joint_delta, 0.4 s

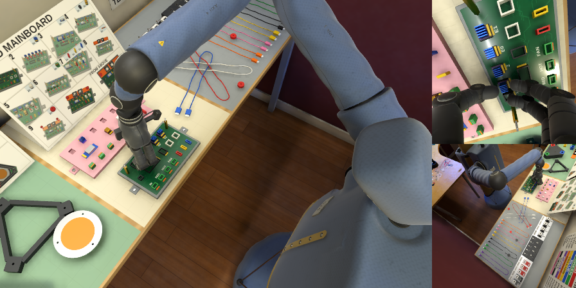R joints 119 18 -104 108 -71 25 23, 670 81 767, 0 10 -99, -94 35 3, 16, tips 0 -20 158, 15 19 160, -15 17 159. Torso joints 321. Base. Camera 233 352 1618, 27 -44 -85, -83 -56 3

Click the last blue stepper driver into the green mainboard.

R511500503488495516491500t500500500i500500500m500501500 T499 B500500500
